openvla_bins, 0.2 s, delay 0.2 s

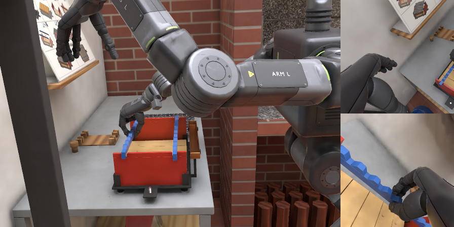R -134 67 1116, -8 86 51, -100 -9 1, 7, tips 15 32 125, 23 54 125, 7 54 126, -10 43 56, -22 42 50. L -177 -136 745, 16 88 46, 88 8 -46, 96, tips 15 12 123, 21 -106 124, 4 -106 125, -13 -107 122, -28 -104 102. Base. Camera 1364, -5 -95 -31

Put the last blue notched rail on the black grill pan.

128 128 128 128 128 128 0 128 128 128 128 128 128 128 128 128 128 128 128 128 128 128 128 128 128 128 128 128 255 128 128 128 128 128 128 128 128 128 128 128 128 128 128 128 128 128 128
